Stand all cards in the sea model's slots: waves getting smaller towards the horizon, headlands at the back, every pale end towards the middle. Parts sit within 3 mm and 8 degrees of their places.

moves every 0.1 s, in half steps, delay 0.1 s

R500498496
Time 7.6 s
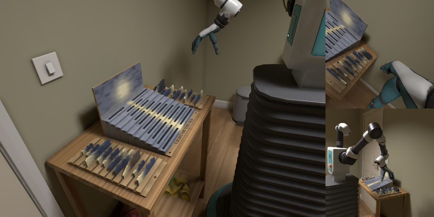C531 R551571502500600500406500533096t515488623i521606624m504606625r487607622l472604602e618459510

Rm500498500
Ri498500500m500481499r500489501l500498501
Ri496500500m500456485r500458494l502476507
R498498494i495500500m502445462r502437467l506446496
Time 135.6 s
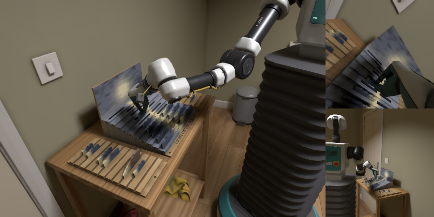C531 R475599415504596527414490549000t515538625i517553626m506545564r490542558l478541552e565562426

hold
R504496502
hold
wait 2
R500506498508506497500
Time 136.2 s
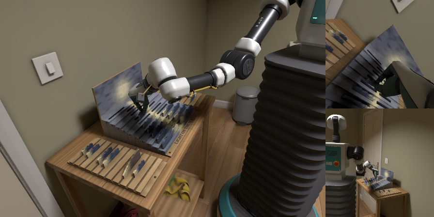C531 R475599415504596527414490549000t515538625i517553626m506545564r490542558l478541552e566562426

R500516496513512493500
R500516494512510495500
R502508498506504498500
R504506500t503511497i501492497
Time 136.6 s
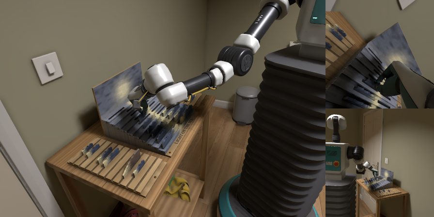C531 R474602415509594533416489553000t515538625i517553626m506545564r490542558l478541552e562557424

R504506500
R502510500
R502508498
R500504494498500502500i500495498
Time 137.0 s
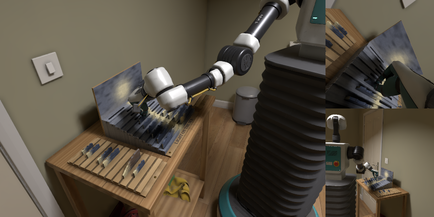C531 R474604415509594533416490553000t516536625i517551625m506545564r490542558l478541552e562557424

R499500492496500502500
R502500496490500505500
R504500502487500507500
R507504507485500509500
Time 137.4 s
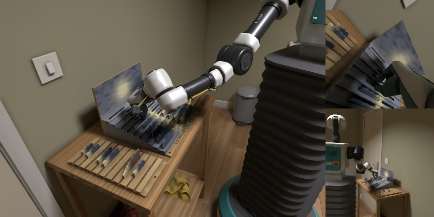C531 R474605414507595529416490554000t515537625i517551625m506545564r490542558l478541552e563559425

R507504507485500507500
R504502504488500505500
hold
R504498500
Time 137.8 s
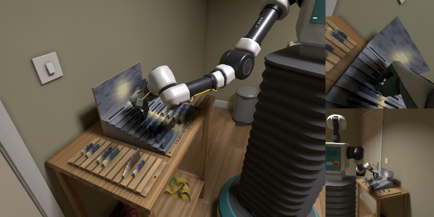C531 R474606415503598520417491555000t515536625i517551625m506545564r490542558l478541552e566563428

hold
hold
Rt501506498i500498499
Rt499500500i500501500
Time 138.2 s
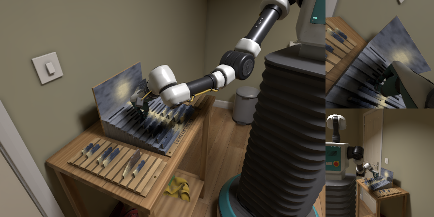C531 R474606415503598520417491555000t515536625i517551625m506545564r490542558l478541552e566563428

Rt500498500i500502501
R502496500t500496500i499505501
Rt501492499i498515501m500499502r500500502l500500502
Ri498515500m500499505r500499504l500500503
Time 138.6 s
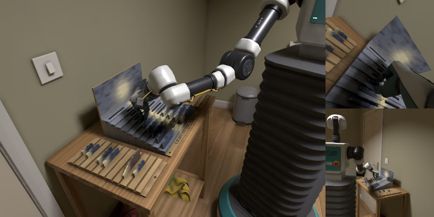C531 R474606415503598520417491555001t515533626i516553626m506545564r490542558l478541552e566563428

Rt500499499i499510498m500499507l500500503
Rt500504500i500503499m500498504r500500504l501498505
R504496500t499505500i500498500m500499504l501498503
R506494498t499503500i500497501m500500502r500500502l501499503
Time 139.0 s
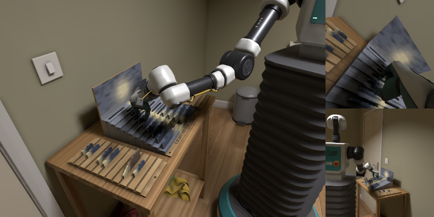C531 R474606415503598520417491555007t516531625i515564625m506543571r490541563l479540557e566564428

R506486498r500500502
R506470498i500498500m500501502
R504464502500490494500r500499501
R505470510496474480500r500499501
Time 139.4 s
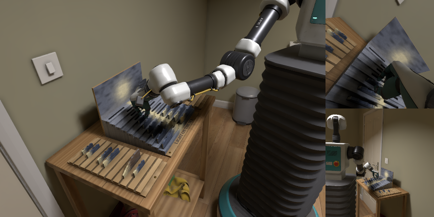C531 R475603415503598520417491554004t515533625i515561626m506543573r490541565l479539559e566564427

R508482523493460468500
R513488535493450460500
R520490545493444458500
R524490550491438459500
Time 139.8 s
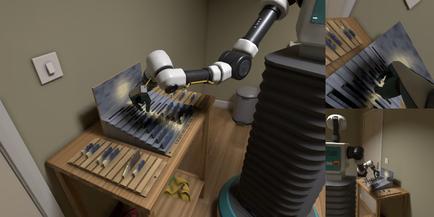C531 R477600420519596520405512530004t515533625i515561626m506544574r490540566l479539559e564565435

R528494554489434461500
R532498554487432465500
R536502553485428467500
R539506555483424467500
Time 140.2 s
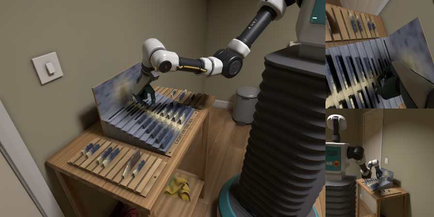C531 R483600430533591524408537485004t515533625i515561626m506544574r490540566l479539559e561568450

R541508555479422470500
R545508555478420472500
R547508554476422476500
R547508554474422480500
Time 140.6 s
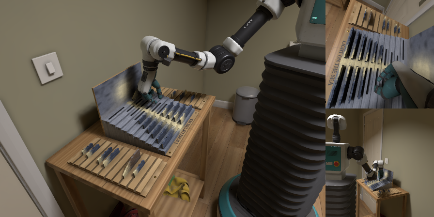C531 R491602442536588532439548437004t515533625i515561626m506544574r490540566l479539559e559568468

R546508552475426484500
R544508551473430486500
R546508552471432488500
R547508554471432490500
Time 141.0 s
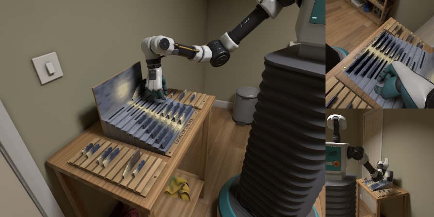C531 R499604452529590533483539409004t515533625i515561626m506544574r490540566l479539559e561565485

R549508556469430494500
R549508556466432497500
R549508558464432499500
R551508562460430501500
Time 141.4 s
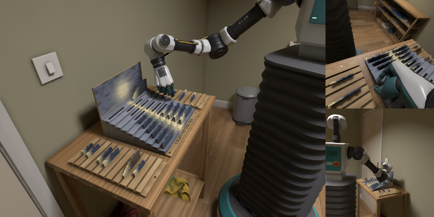C531 R507606463518595524529518406004t515533625i515561626m506544574r490540566l479539559e564560501

R551508562458430505500
R549508560457432510500
R540508551457440514500
R533508541459446515500
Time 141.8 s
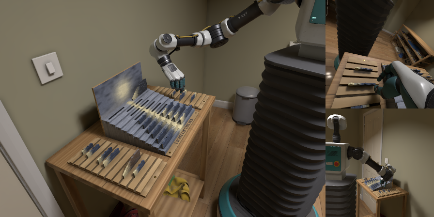C531 R516608474506600502569497427004t515533625i515561626m506544574r490540566l479539559e568550516

R525512530465458515500
R513518515475472510500
R504524504486486505500
R502526498
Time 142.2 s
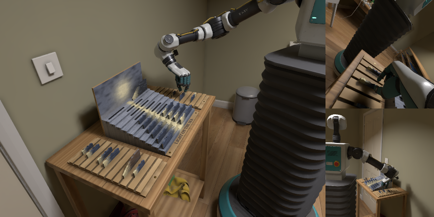C531 R520611479500598481585490449004t515533625i515561626m506544574r490540566l479539559e570547520

R502520498
hold
hold
hold
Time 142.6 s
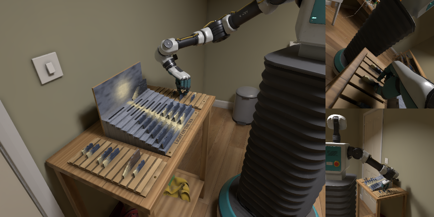C531 R520615478500598480586490450004t515533625i515561626m506544574r490540566l479539559e570550518

hold
hold
R500498498
R498498498
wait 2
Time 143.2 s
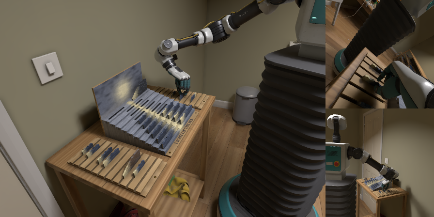C531 R520615478500598481586490450004t515533625i515561626m506544574r490540566l479539559e570550518

hold
Rt501506500i501494500
hold
Rt500506500i501493500
Rt500506500i501494500
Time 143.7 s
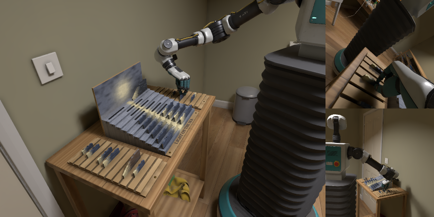C531 R520615478500598481586490450000t515538625i516556626m506544574r490540566l479539559e570550517

R502488498t500503499i501496499
R502474498t501507497i501492497m500500498r500500498l500500499
R500466496508504499500t501508497i501493497m500500497r500500497l500500497
R497466492524512496500t501510497i501496498m500500497
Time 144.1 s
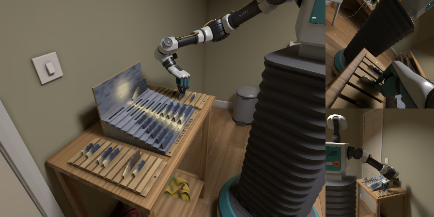C531 R519612478500598482585491449000t515536625i517552626m506544573r490540564l479539558e570547519

R494472480536524495500t501510497i501497498m500500497r500500497
R488476471546534496500i500497498m500500497r500500497l501501498
R481478461548546502500
R476480456551556506500i500497498m500500497r500500497l500501498
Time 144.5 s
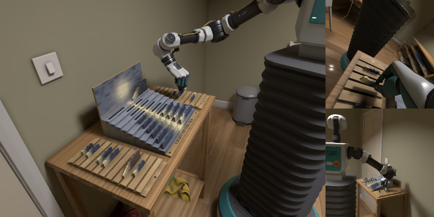C531 R517607475501600510572506431000t515536625i517552626m507544569r490540561l479540555e568551515

R474482452549566512500
R472484448545574516500m500500497r500501498l500500498
R472484450540576521500
R472482454534576523500
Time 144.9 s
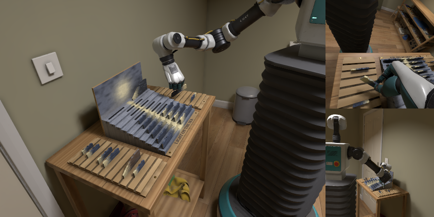C531 R512604466504592539532535412000t515536625i517552626m507544566r490541558l479540553e568562504

R475484458528576528500m500501499r499501499l500501499
R477484462523576530500
R477484464517574531500
R477482466512572529500
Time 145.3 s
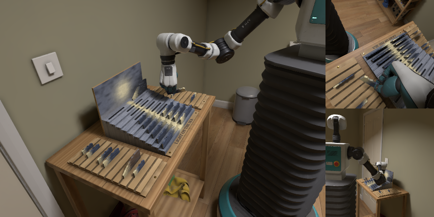C531 R507601459510586549479550416000t515536625i517552626m507545565r490542558l478541552e570570491

R479484466508572529500
R479484466507574532500
R479484468505576532500
R477482468501576532500
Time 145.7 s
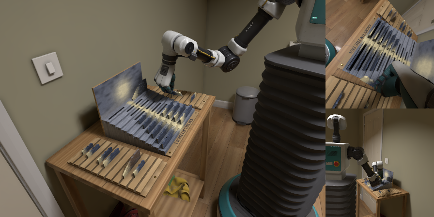C531 R502599452517587546432544441000t515536625i517552626m507545565r490542557l478541552e573576478

R479484470499574532500
R481486469499572532500
R483486469499572532500
R483490469497570532500
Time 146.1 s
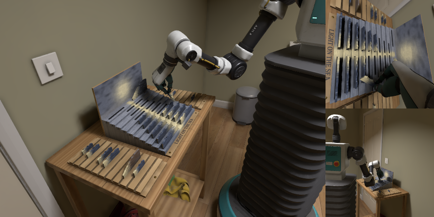C531 R498596446519592535405526483000t515536625i517552626m507545565r490542557l478541552e577580463

R485494469497568534500
R490498471499568534500
R494504474501568536500t502510497i500498499r500501500
R496508480505564536500
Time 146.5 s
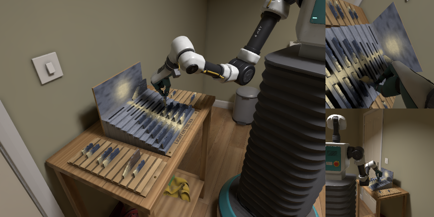C531 R495597440511596526404503528000t515537625i517552626m507545565r490542557l478541552e581580450

R499518486506550530500
R501526492505528518500
R502524498
R502512502500502502500
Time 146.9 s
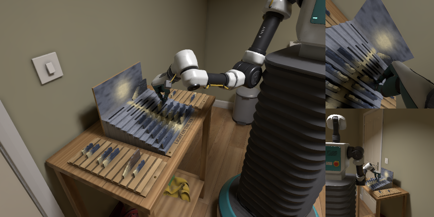C531 R495601438504596527414490549000t515537625i517552626m507545565r490542558l478541552e584581445

hold
hold
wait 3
R504498498
hold
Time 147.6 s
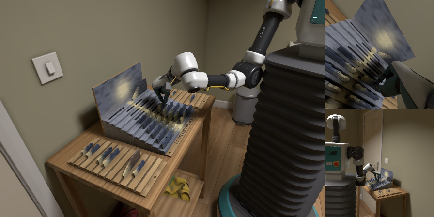C531 R495602438504596527414489549000t515537625i517552626m507545565r490542558l478541552e584581445

hold
R504496500
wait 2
R496494500502504496500
R492492501503506490500
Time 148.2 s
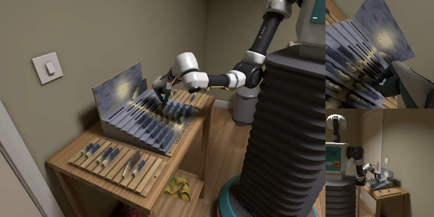C531 R495602438504596527414490549000t515537625i516552626m507545565r490542558l478541552e584581445

R492494501
R498500500
R504502500
R504502500
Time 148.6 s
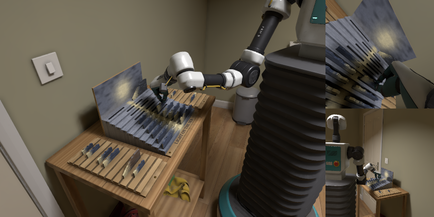C531 R493602439509595528415493552000t515537625i516552626m507545565r490542558l478541552e581579444

R504504498
R504508500
R502510498
R502510498
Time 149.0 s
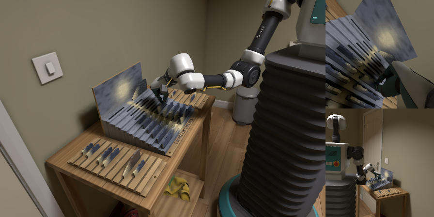C531 R494604439509596528415493552000t516537625i516552626m507545565r490542558l478541552e581580444

R500504494
R499500492498500502500
R500500496492500505500
R504504502487500507500
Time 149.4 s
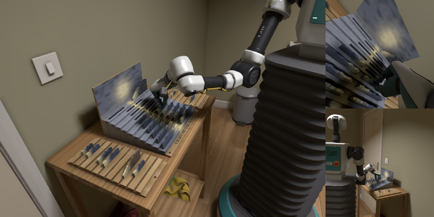C531 R493605438508596528415493552000t515537625i516552626m507545565r490542558l478541552e582580444

R507506507483500507500
R507504507485500507500
R504502506490500505500
R504498502
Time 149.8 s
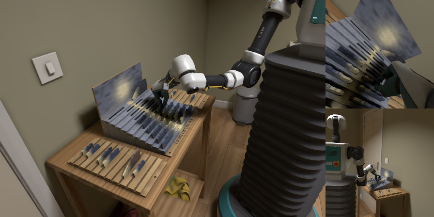C531 R494607439504598518415494552000t515537625i516552626m507545565r490542558l478541552e584582449

hold
hold
hold
Rt501505499i500499500
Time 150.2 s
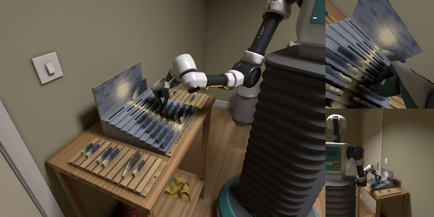C531 R494607439503599517415494552000t515537625i516552626m507545565r490542558l478541552e584582449

Rt500499500i500501500
Rt500498500i500502501
Rt500496500i499504501
Rt500493499i498512500m500499502r500500502l500500502
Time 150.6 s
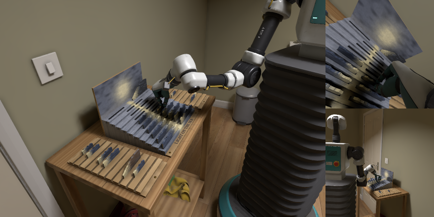C531 R494607439503599517415494552000t515535625i516554626m507545565r490542558l478541552e584582449

Rt500495499i499508499m500499505r500500503l500498504
Rt500500499i500504499m500499507r500498506l500499503
Rl501498503
R502496498m500499503l501499503
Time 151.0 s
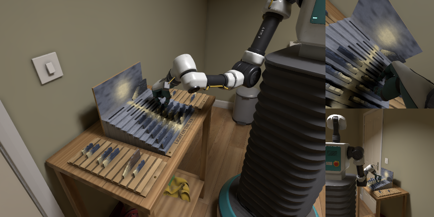C531 R494607439503599517415494552007t515531624i516562626m507543571r490541562l478540556e584582449

R504494498m500500502r500500502
R504486498m500500502r500500502
R504470500r500500502l500500502
R513464509496500506500
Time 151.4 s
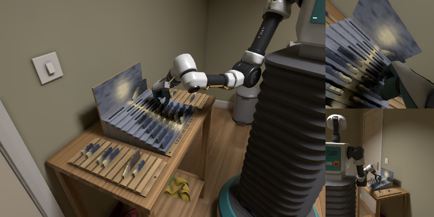C531 R494606438503599517415494552005t515532624i516561626m507543573r490540565l479539558e584582448

R530470526489500513500
R558488549487500515500
R580500570489502513500
R597510586495504510500
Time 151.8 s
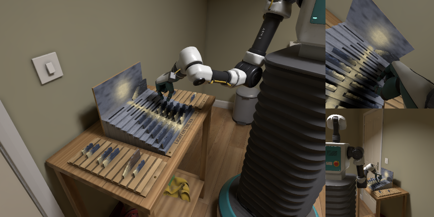C531 R501602445496599511416491553005t515532624i516561626m507543574r490540566l478539560e594586460

R608518594496504506500
R614526595
R612530591498500498500
R592534575498496496500
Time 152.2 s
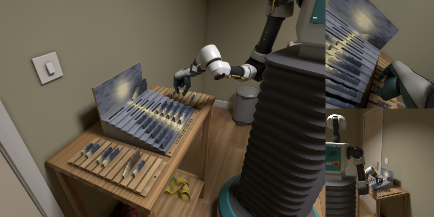C531 R521606463492599508417489555005t515532624i516561626m507543574r490540566l478539560e615585486

R562536551496494498500
R532538525496494498500
R513536507
R500526498
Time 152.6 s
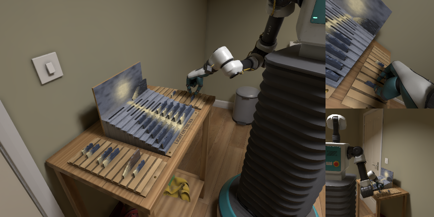C531 R533613473493600505415491552005t515532624i516561626m507543574r490540566l478539560e624579501

R498512496500500500500
hold
hold
hold
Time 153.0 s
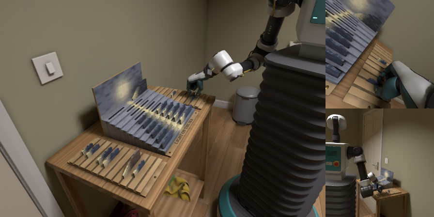C531 R533616473493600504415491552005t515532624i516561626m507543574r490540566l478539560e625579501

hold
R498498496
R498498494
hold
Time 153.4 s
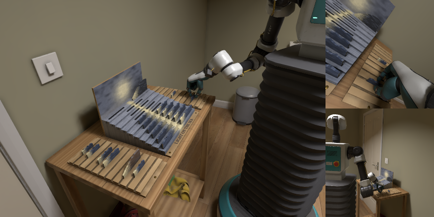C531 R532616472493600504415491552005t515532624i516561626m507543574r490540566l478539560e625579501

hold
hold
Rt500504501i501494500
hold
Rt500504500i501493500
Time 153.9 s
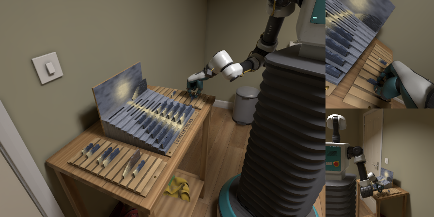C531 R532616472493600504415491552000t515535625i516557626m507543574r490540566l478539560e625579500

Rt500506499i500493499
R500496498t500506499
R500482498t500502499i500496499
R496464494t500506498i501492497m500500499r500500498l501500499
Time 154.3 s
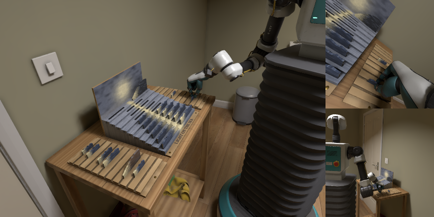C531 R533615472493600504415491552000t515537625i516554626m507543574r490540566l478539560e624579501

R473452484504510504500t501507498i502491497m500500497r500500497l501500497
R444452472507520507500t501509497
R412454453507524509500m500500497r500500497l501500497
R393454440505520510500m500500497r500500497l501500497
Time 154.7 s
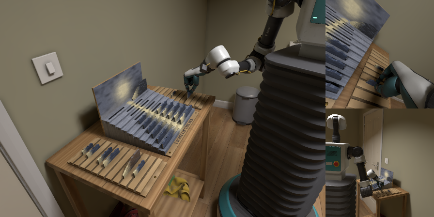C531 R523607468489599508421487560000t515538624i517553626m507543571r490540563l479539557e614585489

R384458433503514508500t501507498i501491497m500500497
R388464431502508506500m500500497r500500497l500500498
R398472424
R403476418500496502500m500500497r500501498l500501499
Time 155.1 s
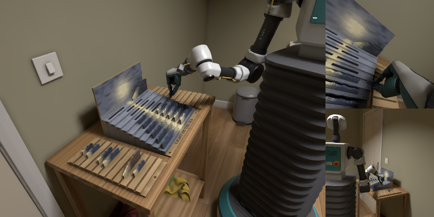C531 R501600455486599511426483565000t515537624i517553626m507543567r490540560l479539554e593586466

R404478405498490498500
R403480395498486496500
R407480389500482494500i501492497m500501499r500501499l500501499
R409482389501480492500
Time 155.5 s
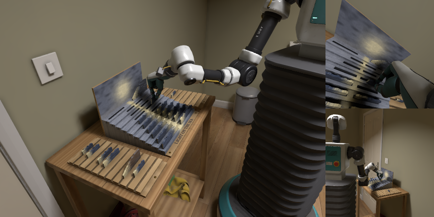C531 R482596435489599509420485559000t515537624i517553626m507543565r490541559l479540553e577578446

R426482406503484488500
R446486428505488488500
R471502460505494492500
R491518485504496496500
